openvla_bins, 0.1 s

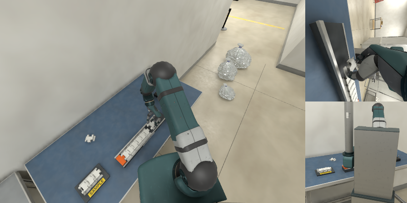R -5 154 867, -34 88 32, 89 41 -20, 24, tips 17 20 124, 15 73 125, 6 45 62. Base. Camera 1713, 0 -61 -79

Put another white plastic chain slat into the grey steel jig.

129 131 133 133 138 129 25 128 128 128 128 128 128 128 128 128 128 128 128
